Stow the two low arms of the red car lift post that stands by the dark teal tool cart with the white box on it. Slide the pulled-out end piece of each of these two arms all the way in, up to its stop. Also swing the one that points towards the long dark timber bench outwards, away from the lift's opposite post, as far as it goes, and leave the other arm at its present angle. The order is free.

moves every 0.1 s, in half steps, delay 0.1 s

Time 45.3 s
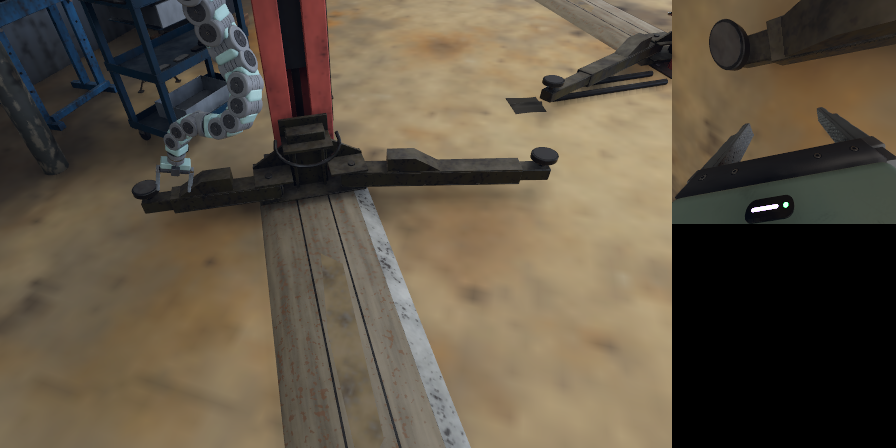C543 R316782619466594502591533525110e391699598

hold
hold
hold
hold
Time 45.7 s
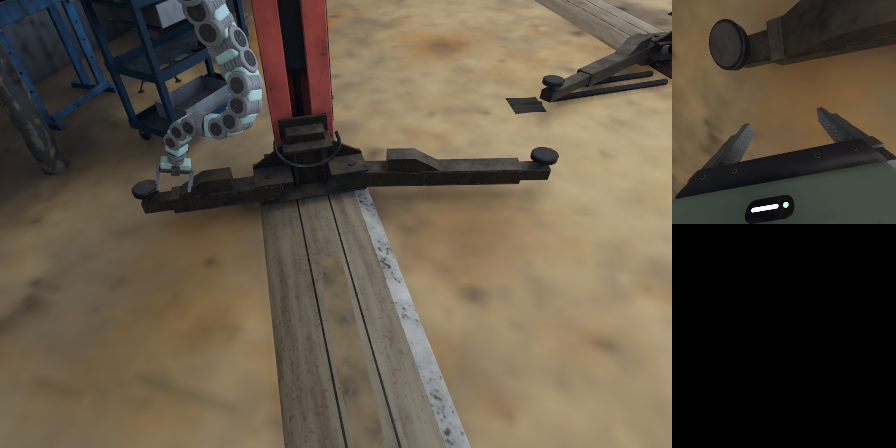C543 R316782619466594502591533525110e391699598

hold
hold
hold
hold
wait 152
done
